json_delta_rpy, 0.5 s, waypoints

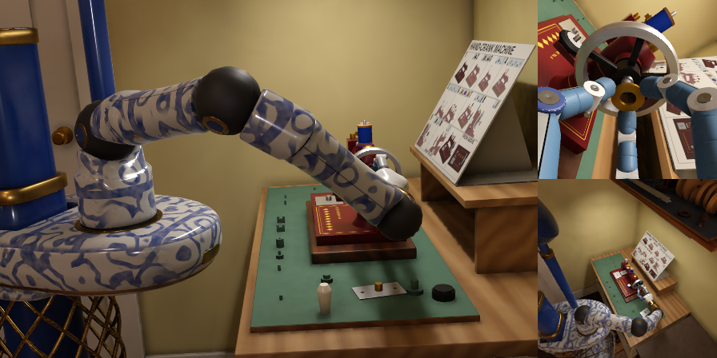R 478 265 178, -38 93 -1, 84 35 42, 25, tips 0 -20 146, 18 10 146, -17 10 146. Base. Camera 797 -922 482, -41 88 -23, 91 40 -7

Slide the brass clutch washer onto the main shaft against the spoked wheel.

{"arm": {"position": {"x": -2.2, "y": 5.3, "z": -1.1}, "rotation": {"roll": 0.1, "pitch": 0.1, "yaw": -0.1}, "grip": 0.07, "thumb": {"thumb_x": 0.0, "thumb_y": 7.7, "thumb_z": -3.1}, "index": {"index_x": -9.0, "index_y": -4.4, "index_z": -3.8}, "middle": {"middle_x": 10.0, "middle_y": -4.4, "middle_z": -4.4}}, "base": {"forward": 0.0, "left": 0.3, "turn_left": 0.0}}
